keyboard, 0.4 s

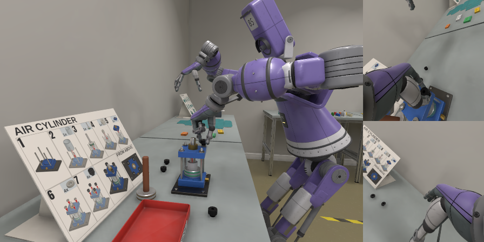R 36 11 1105, 0 100 0, -100 0 2, 96, tips 15 -12 123, 21 106 124, 4 106 125, -13 107 122. L 82 191 766, 0 100 0, 66 -1 -75, 9, tips 16 -30 124, 16 -64 125, 7 -45 63, -10 -43 55. Base. Camera 350, 0 16 99, 100 0 0

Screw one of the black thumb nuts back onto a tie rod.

L> e42 x9
